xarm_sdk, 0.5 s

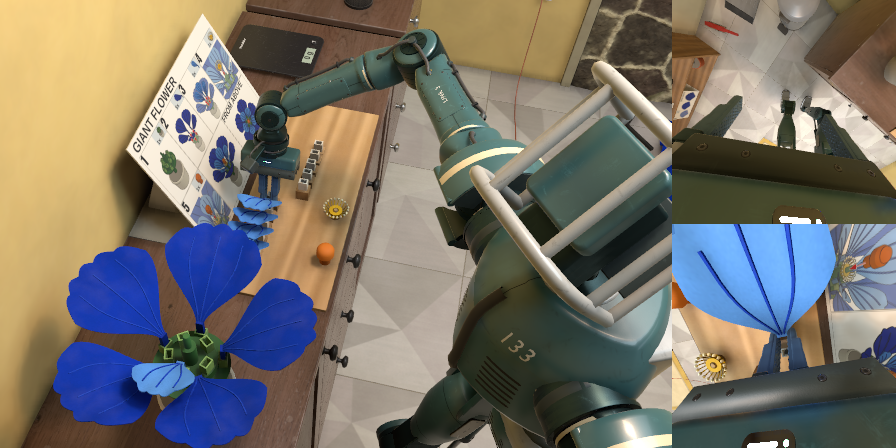R 329 -567 61, 9 20 -98, 91 -42 0, 11. L 407 235 298, 0 0 -100, 0 -100 0, 110. Base. Camera 467 447 1242, -17 -61 -78, -98 21 5
right.set_servo_cartesian([329.4, -566.7, 61.2, -179.7, -12.4, 64.9])
right.set_gripper_position(87)
left.set_servo_cartesian([406.9, 234.9, 297.6, 180.0, -0.1, 0.0])
left.set_gripper_position(850)
base.move(0.0, 0.0, 0.0)

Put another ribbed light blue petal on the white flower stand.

right.set_servo_cartesian([329.2, -568.0, 69.7, -180.3, -14.6, 65.0])
right.set_gripper_position(70)
left.set_servo_cartesian([407.1, 234.8, 297.6, 180.0, -0.1, 0.0])
base.move(-0.1, 0.1, 0.0)
